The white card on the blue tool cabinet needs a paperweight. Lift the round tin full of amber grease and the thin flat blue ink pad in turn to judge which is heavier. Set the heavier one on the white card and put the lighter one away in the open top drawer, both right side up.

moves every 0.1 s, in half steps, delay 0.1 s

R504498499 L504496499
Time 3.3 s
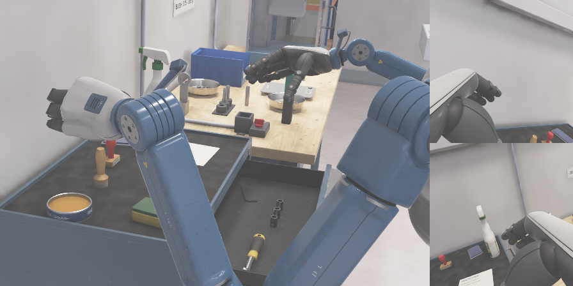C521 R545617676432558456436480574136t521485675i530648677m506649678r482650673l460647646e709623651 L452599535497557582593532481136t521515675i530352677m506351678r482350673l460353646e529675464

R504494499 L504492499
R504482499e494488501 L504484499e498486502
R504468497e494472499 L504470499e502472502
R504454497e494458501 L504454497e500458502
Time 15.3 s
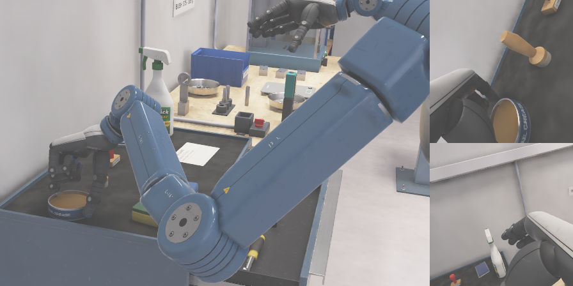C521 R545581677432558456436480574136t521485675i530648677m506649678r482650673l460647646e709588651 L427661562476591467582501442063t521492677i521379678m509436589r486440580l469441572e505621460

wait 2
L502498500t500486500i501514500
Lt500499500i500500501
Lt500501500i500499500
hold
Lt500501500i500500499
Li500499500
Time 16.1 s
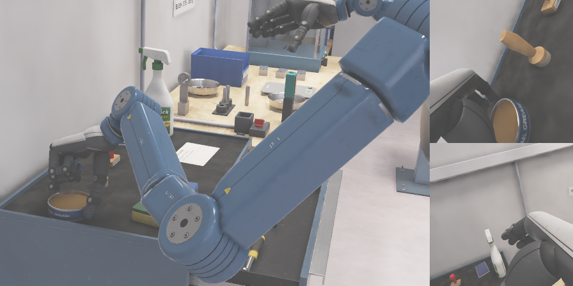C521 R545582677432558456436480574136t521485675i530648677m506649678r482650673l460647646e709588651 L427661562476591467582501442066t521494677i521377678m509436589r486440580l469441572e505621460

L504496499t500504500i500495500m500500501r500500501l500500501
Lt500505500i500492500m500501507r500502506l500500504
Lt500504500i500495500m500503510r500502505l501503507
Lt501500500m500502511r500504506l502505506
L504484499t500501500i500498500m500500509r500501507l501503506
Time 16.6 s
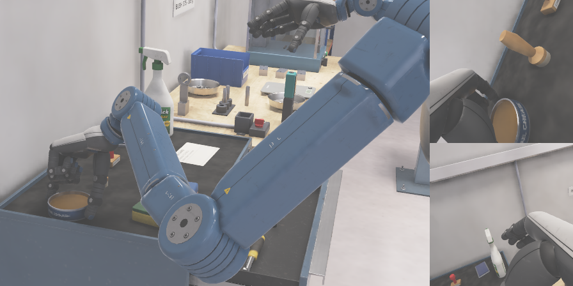C521 R545581677432558456436480574136t521485675i530648677m506649678r482650673l460647646e709588651 L427661562476591467582501442074t521499677i521370678m509439597r486442585l469443578e505621460

L504460499t500503500i500496500m500499506l501501505
L510438512502500500500t500502500r500499505
L525430534508496497500t500505500i500495500r500500503l500500502
L537438560513490496500t500507500i500493500m500500501l500500501
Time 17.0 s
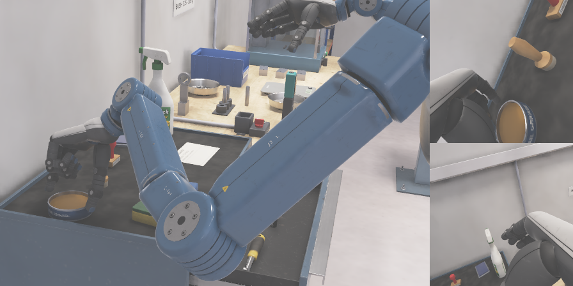C521 R545581676432558456436480574136t521485675i530648677m506649678r482650673l460647646e709588651 L428654563476592468582502442078t521501677i521366678m509438604r486443592l470445583e504620461

L543448580517486495500e501516585
L545462591519484492500
L542468594519486492500i501499500
L538474597517488495500
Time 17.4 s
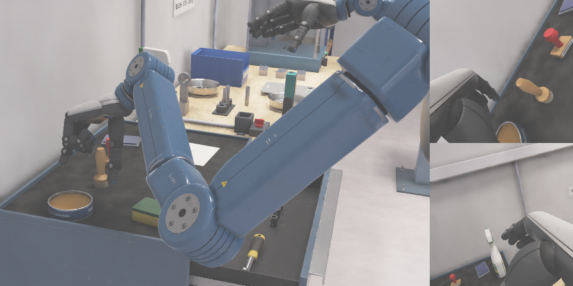C521 R545582677432558456436480574136t521485675i530648677m506649678r482650673l460647646e709588651 L436644578482596477587505450088t521508677i521359678m509438605r486443593l470445584e505623475

L534478597517488495500
L531480600517488495500
L525482601517488495500
L521486602516488497500
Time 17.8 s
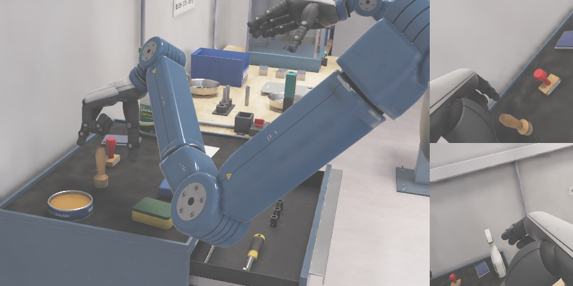C521 R545581677432558456436480574136t521485675i530648677m506649678r482650673l460647646e709588651 L443640602489599489592506460088t521508677i522359678m509438605r486443593l470445584e510626500

L517488603516488497500
L513490603518490497500e519484592
L507492602518490497500e518478588
L500494602518488497500e520476588
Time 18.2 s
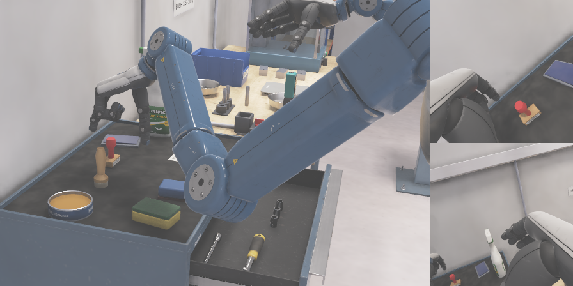C521 R545582677432558456436480574136t521485675i530648677m506649678r482650673l460647646e709588651 L446638622493600498595506468088t521508677i522359678m509438605r486443593l470445584e513624515

L498498602520488496500e522472587
L492500603520488496500
L488504602522486498500
L483508597522486498500
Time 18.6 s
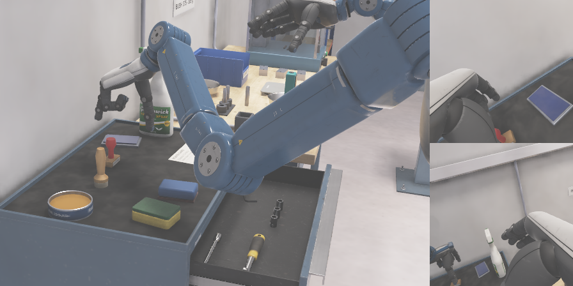C521 R545581677432558456436480574136t521485675i530648677m506649678r482650673l460647646e709588651 L446638645497600509597505477088t521508677i522359678m509438605r486443593l470445584e517618533

L480512589524484498500
L480514577524484498500
L482520556524484498500
L484520535522486498500
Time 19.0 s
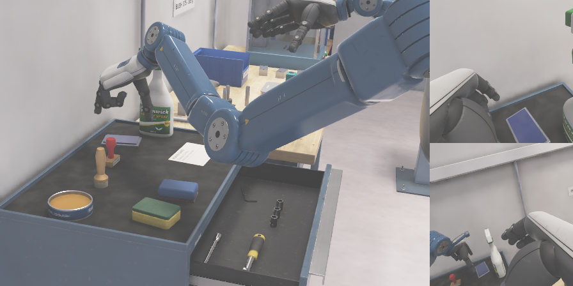C521 R545582677432558456436480574136t521485675i530648677m506649678r482650673l460647646e709588651 L442641665500597523599503489088t521508677i522359678m509438605r486443593l470445584e521609548

L489520516520486498500
L494514503514490499500
L497510494
hold
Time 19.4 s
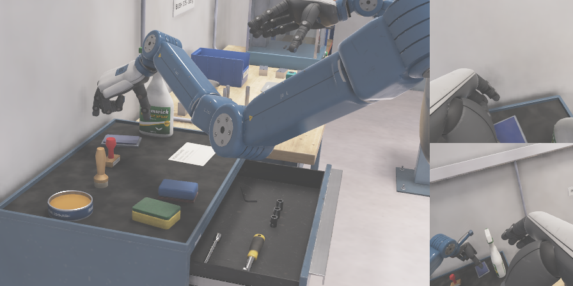C521 R545581677432558456436480574136t521485675i530648677m506649678r482650673l460647646e709588651 L439644672500594535600501498088t521508677i522359678m509438605r486443593l470445584e523609550

hold
hold
hold
hold
L499496496
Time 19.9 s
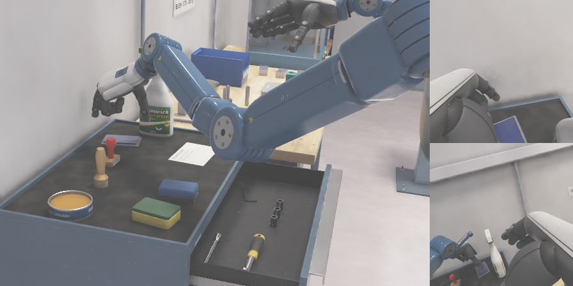C521 R545582677432558456436480574136t521485675i530648677m506649678r482650673l460647646e709588651 L439645672499593536600502498088t521508677i522359678m509438605r486443593l470445584e523610550

hold
hold
hold
L503518493
L502538489
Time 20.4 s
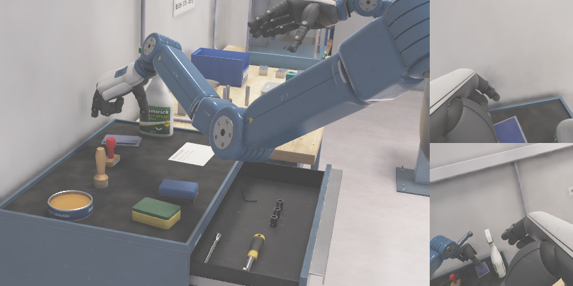C521 R545581677432558456436480574136t521485675i530648677m506649678r482650673l460647646e709588651 L439646671499593536600502498088t521508677i522359678m509438605r486443593l470445584e523610549

L502556489
L502556491
L503552493
L503544495
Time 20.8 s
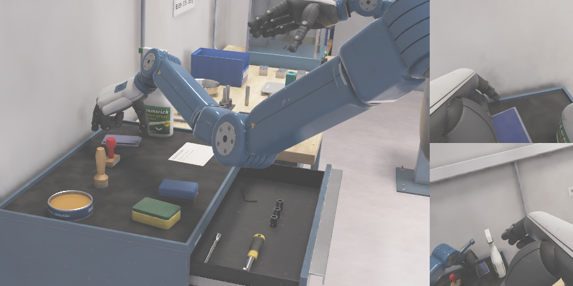C521 R545582677432558456436480574136t521485675i530648677m506649678r482650673l460647646e709588651 L439657670499594535600501498088t521508677i522359678m509438605r486443593l470445584e525612548

L502532498
L504524497
L502510498
hold
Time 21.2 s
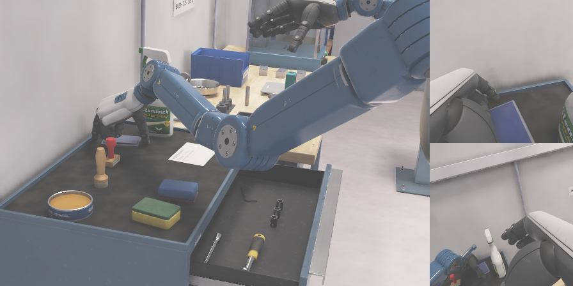C521 R545581677432558456436480574136t521485675i530648677m506649678r482650673l460647646e709588651 L439663670500593536600501498089t521509676i522359678m509438605r486443593l470445584e526614548

L504506497
L504506497500500502500
R500498498
L504504497t500498500i500503500
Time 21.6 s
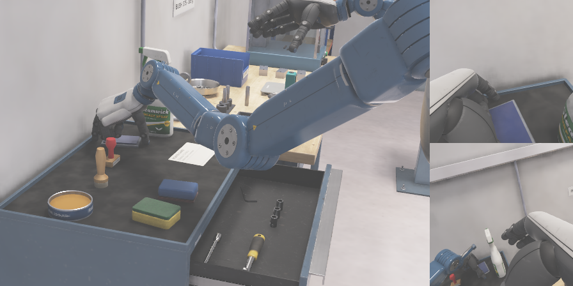C521 R545582677432558456436480574136t521485675i530648677m506649678r482650673l460647646e709588651 L439663670501593536600500498089t522509677i522359678m509438605r486443593l470445584e525613548

L504500497t500494500i500507500
L504496497t500491500i500509500
Lt500488500i500510500
L502498498500502502500t499493500
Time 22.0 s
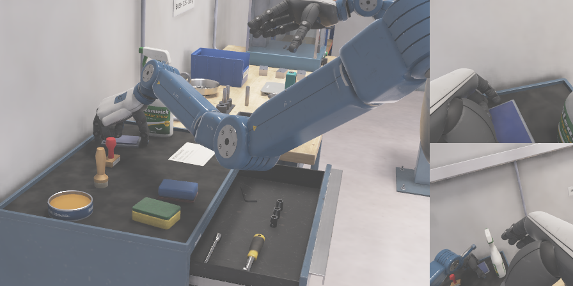C521 R545582677432558456436480574136t521485675i530648677m506649678r482650673l460647646e709588651 L439662670500593536600501498079t522503676i522367678m509438605r486443593l470445584e526614548

L503498493500510502500t499493500i500505500e487496494
L504498487500518502500t499496501
L505498483500528502500t498492501i500507501m500500498r500500498l501500499
L507498480500534500500i500507501m500500495r500500496l501499497
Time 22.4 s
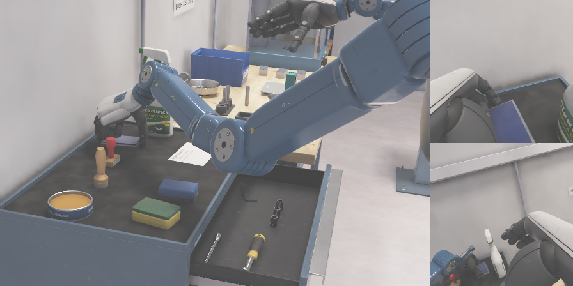C521 R545582677432558456436480574136t521485675i530648677m506649678r482650673l460647646e709588651 L440662669503593536599501489072t524498677i522372678m509438605r486443593l470445584e524615545

L506500479500538500500i500508501r500500496l501499496
R502498498 L509500480502538500500t498493500m500500495r500500496l500500496
L509500480502538500500m500500496r500499497l500499497
L509500482502536500500r499499497
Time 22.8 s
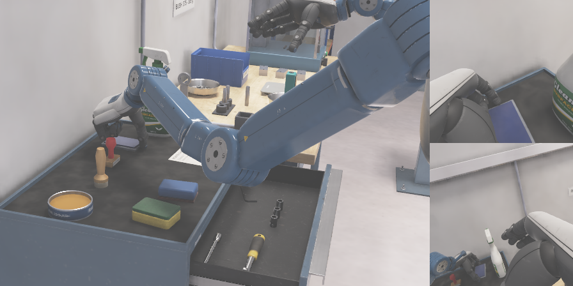C521 R545581677432558456436480574136t521485675i530648677m506649678r482650673l460647646e709588651 L442662666511594533593502464070t523496677i521373678m509438599r486443588l470444580e520617537

L505502485500530498500m500500498l500499498
L506502489500524498500
L504502491502514498500
L505502495502506498500
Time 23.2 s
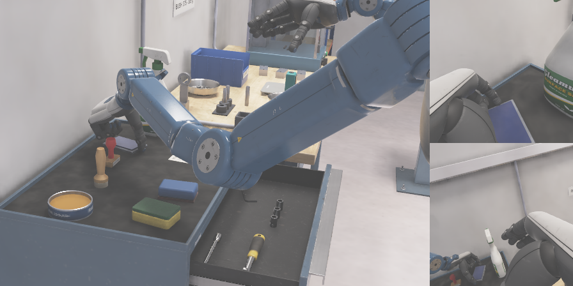C521 R545581677432558456436480574136t521485675i530648677m506649678r482650673l460647646e709588651 L443662663517594530584502446069t522496677i521373678m509438597r486442586l469443578e515617532

hold
L504502497
Lt499496500i500506500r500499499
Lt500499500i500502500r500499500
Lt500501500i500499500r500500501
Lr500501500
Lt500501500i500499500
Lt500501500
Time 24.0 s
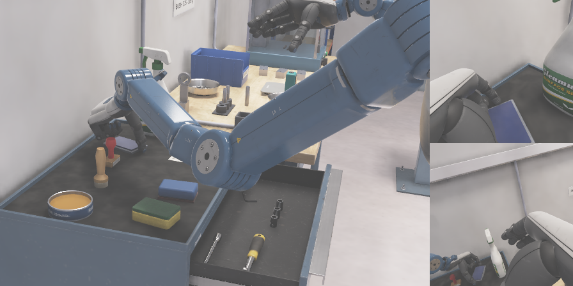C521 R545581677432558456436480574136t521485675i530648677m506649678r482650673l460647646e709588651 L443662663518593531584502445071t523497676i521370678m509438597r486443586l469443577e515617531

Lt500504500i500497500
Lt499508500i500493500m500500503r500500503l500500502
Lt498512500i500489500m500500506r500499504
Lt497511499i500493500m500500507r500500506l500500502
Lt498508499i500498500m500500505r500500503l500500502
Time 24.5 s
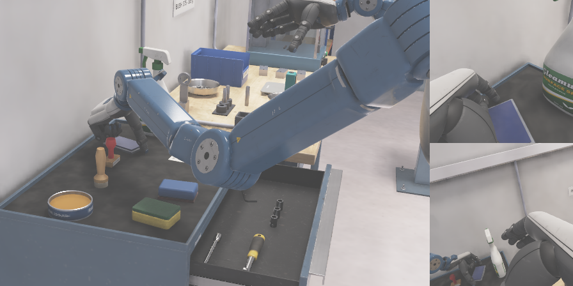C521 R545581677432558456436480574136t521485675i530648677m506649678r482650673l460647646e709588651 L443662663519593530584501445086t522506677i521360678m509438601r486442589l469443579e515617531

Lt498503499i500502500m500500503r500500503l500500502
Lr500500502l501500502
Lt499499500l501500502
L502496498t499498501l501500502
Lt500497501l500501502
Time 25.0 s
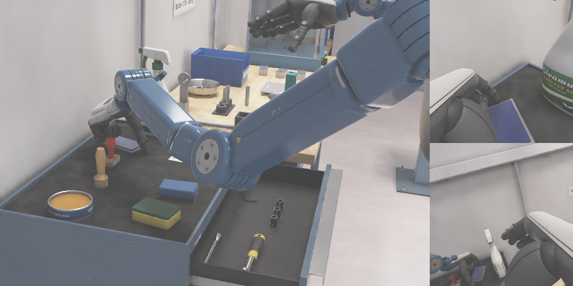C521 R545581677432558456436480574136t521485675i530648677m506649678r482650673l460647646e709588651 L443663663519593531584501445090t521511676i521361678m509438605r486443593l469443582e515617531

Lt500496501
hold
Lt500496500l501501501
L502498500
Lt500497500
hold
Lt500497501
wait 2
L502492502493500507500t500500501i500498500
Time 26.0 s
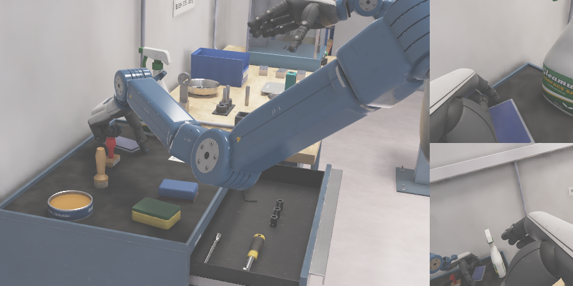C521 R545581677432558456436480574136t521485675i530648677m506649678r482650673l460647646e709588651 L443662663519593530584501445085t521506677i521361678m509438605r486443593l470445585e515617531

L501486504484498511500
L503480508479498516500t500502500
L503474508475498517500
L505472507475498517500
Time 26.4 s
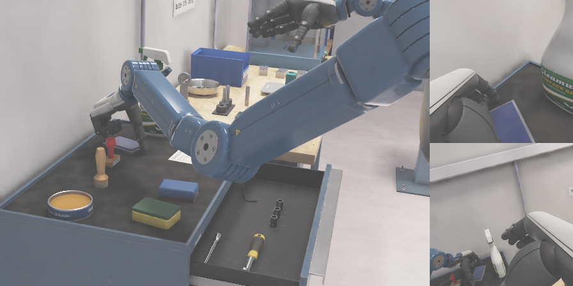C521 R545582677432558456436480574136t521485675i530648677m506649678r482650673l460647646e709588651 L443661664511597520584501446087t521507677i521359678m509438605r486443593l470445585e514614535

L505468505477498516500
L504476501478500514500
L504478501482500511500
L504486499
